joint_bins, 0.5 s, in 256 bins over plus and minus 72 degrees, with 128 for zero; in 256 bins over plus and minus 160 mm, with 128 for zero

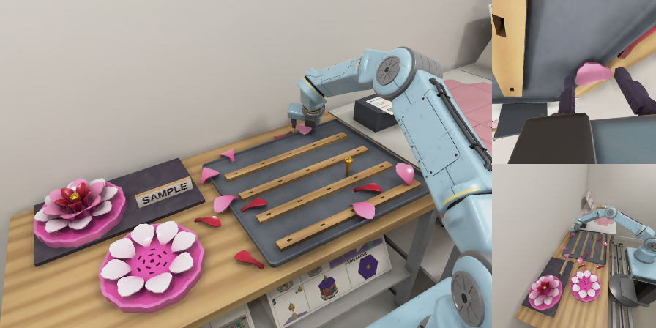R joints 27 67 30 59 -65 53 -130, 773 -210 28, 31 -22 -92, 75 66 9, 55. Torso joints 530. Base. Camera -27 386 615, 74 -32 -59, -45 -89 -8

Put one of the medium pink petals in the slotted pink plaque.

128 128 128 127 128 128 127 139 128 128 128 128
